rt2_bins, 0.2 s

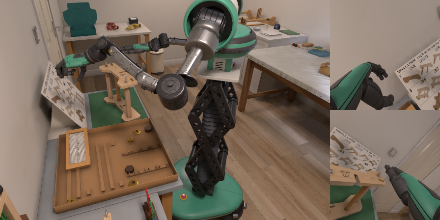R 476 -78 262, 46 9 -88, 86 18 47, 29, tips 56 104 74, 27 143 97, 5 153 102, -18 145 98, -39 121 88. L 543 366 347, 41 0 -91, -83 -40 -38, 49, tips 16 -17 124, 23 -80 125, 6 -81 125, -10 -40 65, -21 -39 59. Base. Camera -105 1084 750, 26 -80 -54, -95 -31 0

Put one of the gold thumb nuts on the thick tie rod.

0 128 128 128 128 128 128 177 128 128 128 128 128 128 128 128 128 128 128 128 128 128 128 121 164 128 128 121 132 153 129 118 127 128 132 128 128 131 128 128 128 127 128 128 127 128 128 128
